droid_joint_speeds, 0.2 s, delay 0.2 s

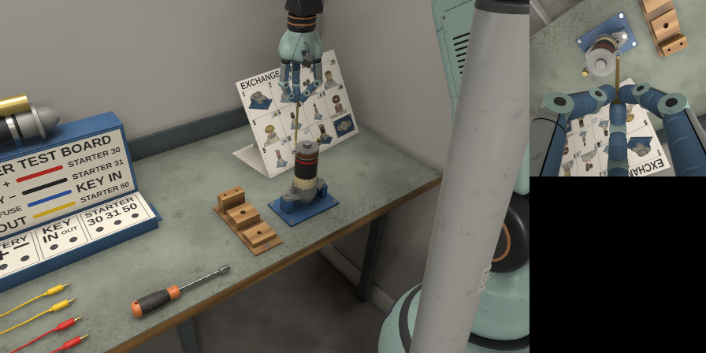R joints 5 18 91 1 65 -37, 498 -44 342, 0 1 -100, 85 52 1, 5, tips 0 -11 146, 8 4 145, -9 6 146. Torso joints 305. Base. Camera -173 501 744, 67 -45 -59, -56 -83 -1

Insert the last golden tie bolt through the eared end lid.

[0.00, 0.00, 0.01, 0.00, -0.01, 0.00, 1.00, 0.000, 0.000, 0.000, 0.002, 0.005, 0.005, 0.000, 0.000, 0.000, 0.000, 0.000, 0.000, 0.00]
